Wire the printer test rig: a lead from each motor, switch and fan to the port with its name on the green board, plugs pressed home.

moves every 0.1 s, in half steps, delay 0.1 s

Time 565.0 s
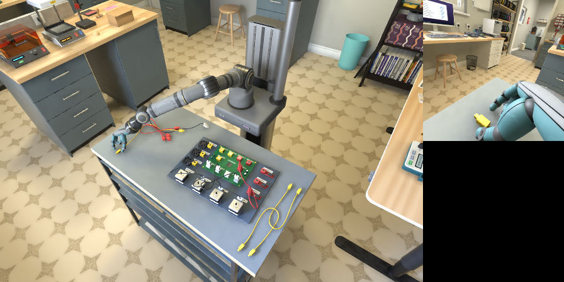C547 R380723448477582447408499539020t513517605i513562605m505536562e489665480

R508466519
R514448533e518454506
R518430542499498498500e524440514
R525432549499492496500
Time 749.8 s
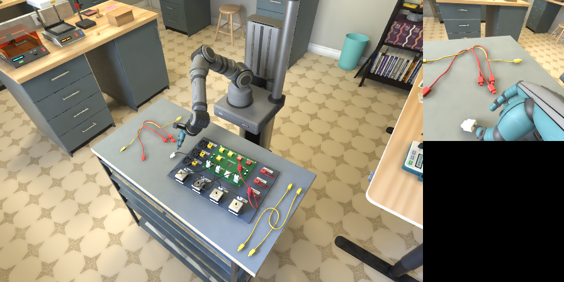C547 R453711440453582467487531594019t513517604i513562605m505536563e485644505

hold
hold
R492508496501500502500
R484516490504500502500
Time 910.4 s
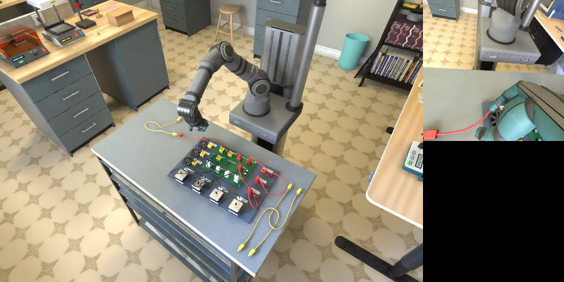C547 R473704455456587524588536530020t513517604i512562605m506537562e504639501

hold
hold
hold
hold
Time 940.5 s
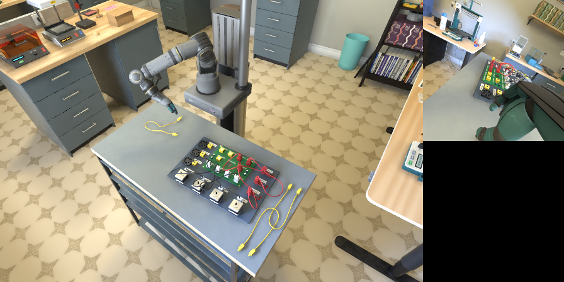C547 R445696481531594514563490423020t513517604i513562605m505537562e483636519

B500490500
hold
hold
hold
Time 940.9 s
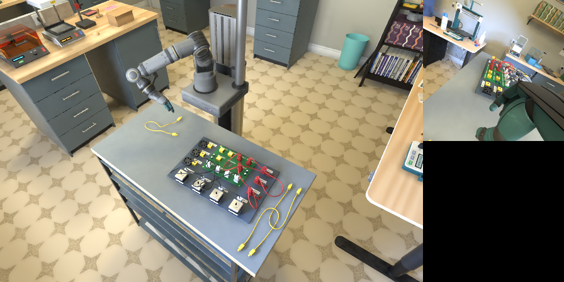C547 R442696483531594514563490423020t513517604i513562605m505537562e479636522

hold
Rt500502500i500498500
Rt500503500i500497500
Rt501513497i501487497m500500498
Rt500501500i500499500m500499500
Rt501511498i501489498m500500499
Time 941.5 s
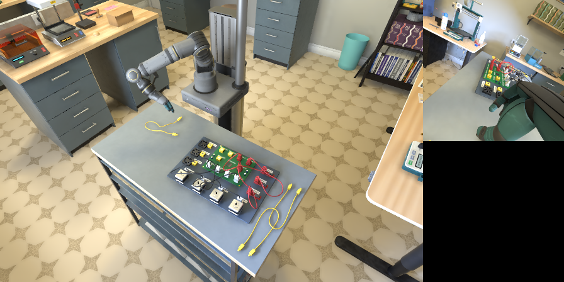C547 R442696483531594514563490423010t513523603i513555604m505537561e479636522

Rt499496501i499505501m500500501
hold
hold
R492496499501504504500i500503501
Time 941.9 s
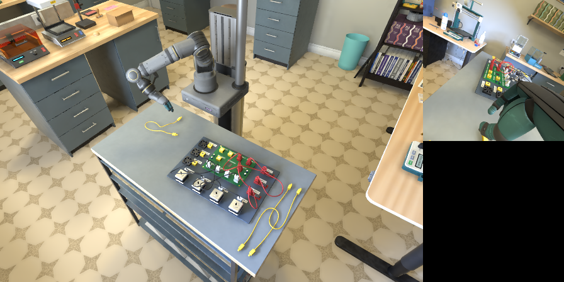C547 R442696483531594514563490423010t513523604i513556605m505537562e479636522

R483492498499510508500
R473486496497518518500
R467482494494524528500
R467482494492524535500
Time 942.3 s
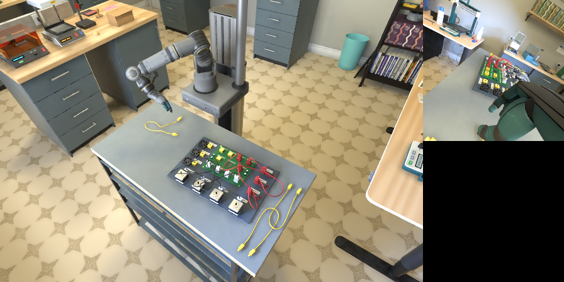C547 R440695482527596512560493420015t512520604i513559606m505537562e480636523

R468484495490522539500
R473486496489518540500
R478488498487516541500
R482488497487512541500
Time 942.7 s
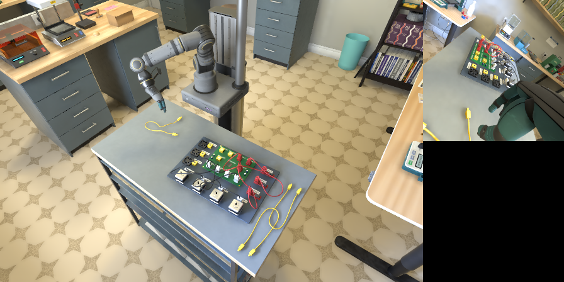C547 R433692481506600504549500413015t512520604i513559606m505537562e487632528

R485490497488510543500e562498522
R486492498488510543500e567506516
R487494497487508544500e570512513
R487494497487508544500e567516513
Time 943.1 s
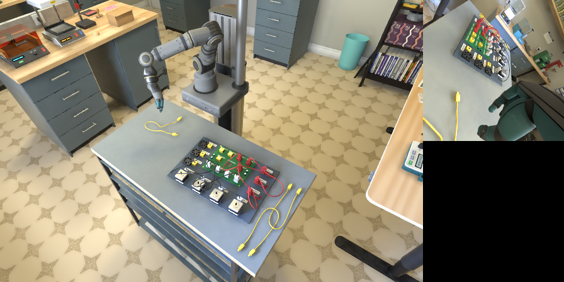C547 R430691480481598497542505409015t512520604i513559606m505537562e497631533

R487494497487506544500e566522511
R489494499490506544500
R489496499490506544500
R489498496490506544500
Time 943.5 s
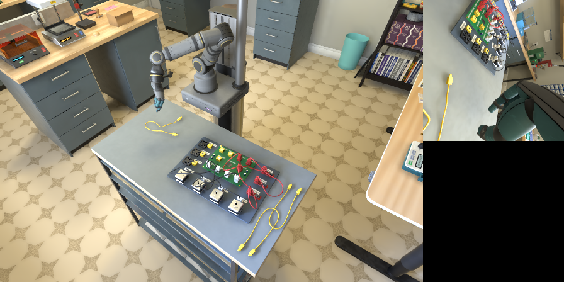C547 R427689480455589490536508407015t512520604i513559606m505537562e508634535

R487498497490504542500
R490498498492502535500
R493498501494502525500
R496500501498502514500
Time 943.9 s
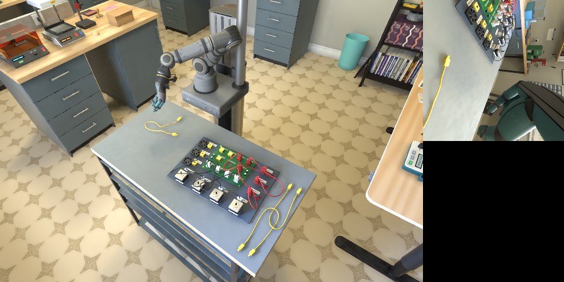C547 R425688479432572486531511406015t512520604i513559606m505537562e518639538

hold
R497500500
hold
hold
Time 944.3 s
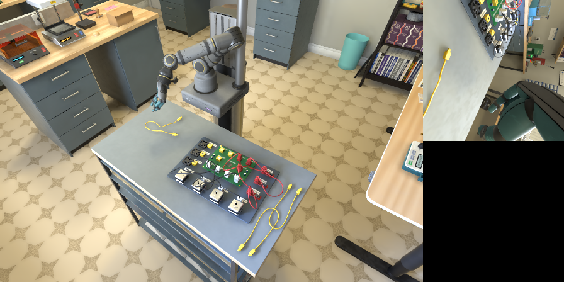C547 R424688479429569487529512405015t512520604i513559606m505537562e519640538

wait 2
Re489480519
Re476458540
Re462444559
Re455444562
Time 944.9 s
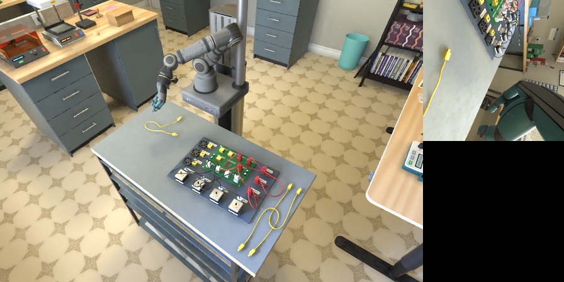C547 R424688479429569487530512405015t512520604i513559606m505537562e518637540

Re452450562
Re451456557
R498504501499498498500e454466548
R504512505499496493500e462476533
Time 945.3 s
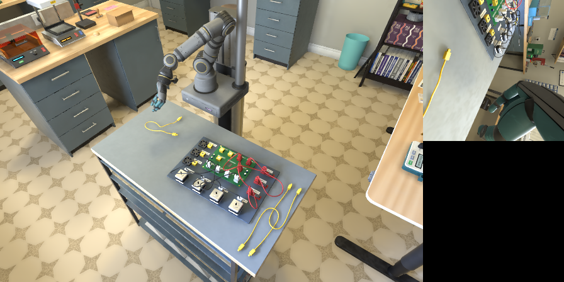C547 R424688479429569486530512405015t512520604i513559606m505537562e507626553

R508522509502492486500e467484516
R513534513506488475500e461484506
R514538514508484465500e449484500
R513538513510486458500
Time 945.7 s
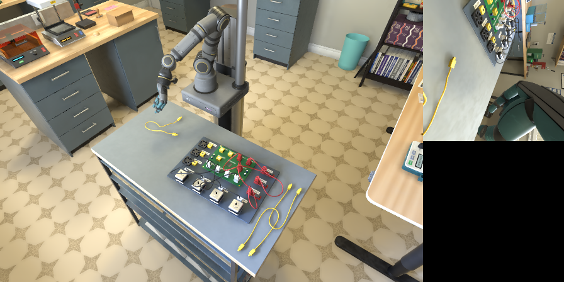C547 R426693480437576484536510407015t512520604i513559606m505537562e503624555

R509532511512488457500
R508528509514490457500
R506524508517492458500
R505520506517494458500
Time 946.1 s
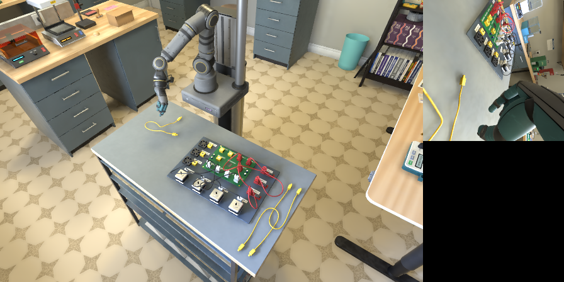C547 R429699482460591487545507411015t512520604i513559606m505537562e490621556

R501516504517494458500
R501514504519494459500
R500516503521494460500
R500518503521496460500
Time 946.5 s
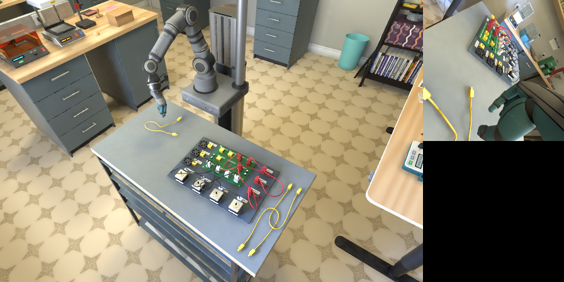C547 R431702484485599496550504413015t512520604i513559606m505537562e466621564

R500518503521496460500
R500518503521496460500
R501516502523496461500
R501516502523496461500
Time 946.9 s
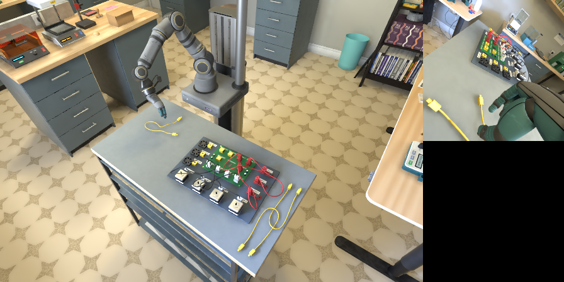C547 R432706485512599511553503415015t512520604i513559606m505537562e446630562

R501516502523496461500
R501514502524496460500
R501514502525494461500
R500514500525494461500
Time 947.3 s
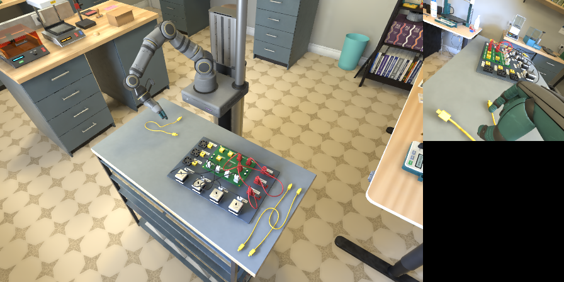C547 R433708485532592524556502417015t512520604i513559606m505537562e438636558

R501516502524496463500
R501516502524496463500
R501516502524496463500
R501516502525496461500
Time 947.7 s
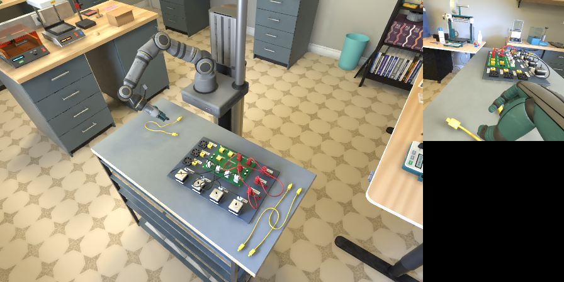C547 R434710486551577538559501419015t512520604i513559606m505537562e430647552

R501518502527496463500e471572467
R503516500527496463500
R504518502525494464500
R509524505523496468500
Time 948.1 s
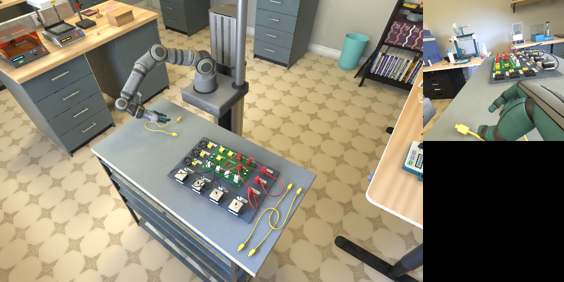C547 R435713487567553552561500421015t512520604i513559606m505537562e424662544

R512530508518496475500
R514532511511498486500
R510528510505500493500
hold
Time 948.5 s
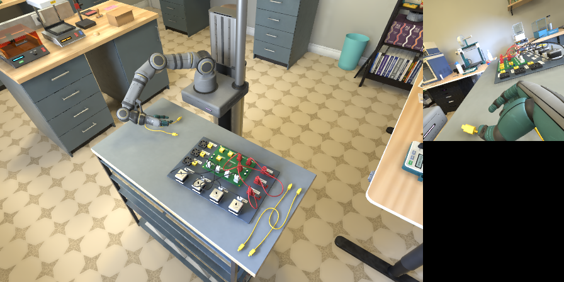C547 R437717488571541557563500422015t512520604i513559606m505537562e423668541

R503506503
hold
hold
hold
R507500505498498501500
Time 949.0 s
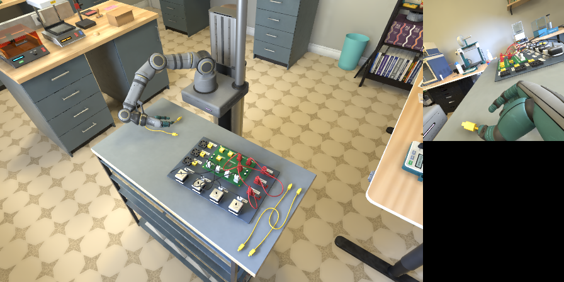C547 R437719489571540557562500422015t512520604i513559606m505537562e423669542

R514500511497498503500
R528502521494498505500
R537504530493500508500
R537508530493500508500
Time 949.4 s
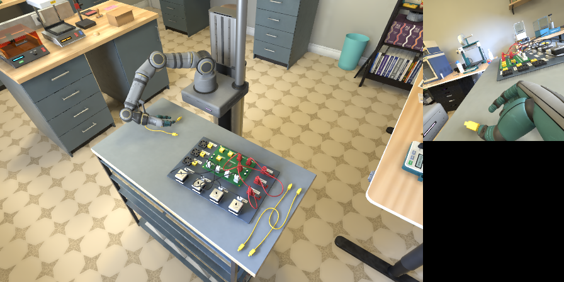C547 R440719490570542557563500422015t512520604i513559606m505537562e423666544

R531512526495500507500
R518518516
R510520510
R505520503
